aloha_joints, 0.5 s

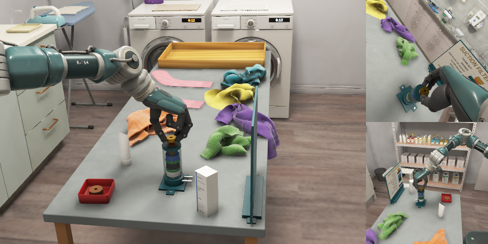R joints 116 41 -120 101 78 -49 52, 608 -100 134, 0 0 -100, 96 26 -1, 18, tips 15 31 124, 24 64 125, 6 64 124, -10 41 57, -22 41 51. Torso joints 499. Base. Camera 654 -1123 629, -1 91 -41, 100 -1 -5
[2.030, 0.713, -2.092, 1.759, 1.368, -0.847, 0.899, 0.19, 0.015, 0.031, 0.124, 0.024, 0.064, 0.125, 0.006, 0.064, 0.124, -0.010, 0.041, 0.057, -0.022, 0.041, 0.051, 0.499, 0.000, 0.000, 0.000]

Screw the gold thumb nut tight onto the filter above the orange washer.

[1.953, 0.441, -2.000, 1.619, 1.300, -1.542, 1.958, 0.03, 0.016, 0.044, 0.120, 0.023, 0.058, 0.123, 0.006, 0.058, 0.123, -0.010, 0.042, 0.056, -0.021, 0.041, 0.051, 0.499, 0.000, 0.000, 0.000]
